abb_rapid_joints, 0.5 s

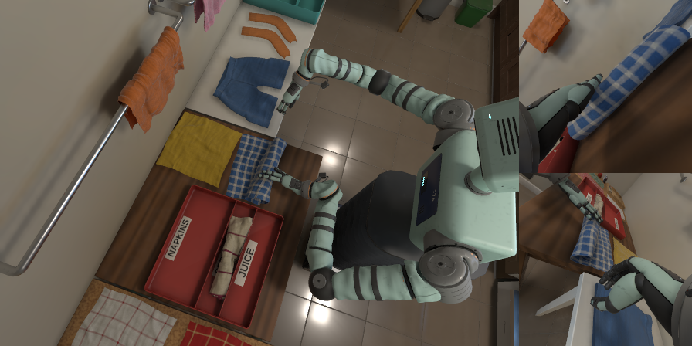R joints 53 48 -18 82 109 -97 -7, 587 -241 98, 0 0 -100, 47 88 0, 25, tips 13 20 104, 18 58 105, 3 58 105. L joints 58 32 -71 109 23 -103 121, 530 35 15, 46 0 -89, -89 0 -46, 25, tips 47 -87 63, 22 -120 82, 3 -129 85. Torso joints 202. Base. Camera 559 425 1024, 4 -38 -92, -95 -31 8
T_ROB_R: MoveAbsJ [53.1,47.6,-18.5,82.2,108.5,-97.0,-7.2], vmax, fine, tool0;
T_ROB_R: g_MoveTo 25.3;
T_ROB_R: Set_thumb [13.1,20.4,104.3];
T_ROB_R: Set_index [17.8,58.4,104.9];
T_ROB_R: Set_middle [3.3,58.2,105.0];
T_ROB_L: MoveAbsJ [58.3,32.2,-71.4,109.3,22.5,-103.5,120.6], vmax, fine, tool0;
T_ROB_L: g_MoveTo 25.0;
T_ROB_L: Set_thumb [47.2,-87.2,62.5];
T_ROB_L: Set_index [22.5,-120.3,81.7];
T_ROB_L: Set_middle [3.1,-129.3,85.2];
Set_torso [201.7];
Set_base [0.0,0.0,0.0];

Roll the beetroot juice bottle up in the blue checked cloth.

T_ROB_R: g_MoveTo 24.8;
T_ROB_R: Set_thumb [13.0,20.7,104.3];
T_ROB_R: Set_index [17.5,58.9,105.0];
T_ROB_R: Set_middle [3.2,58.4,105.1];
T_ROB_L: MoveAbsJ [57.8,31.8,-72.1,108.1,21.2,-102.3,120.9], vmax, fine, tool0;
T_ROB_L: g_MoveTo 25.6;
T_ROB_L: Set_thumb [47.2,-87.2,63.1];
T_ROB_L: Set_index [22.4,-119.8,82.5];
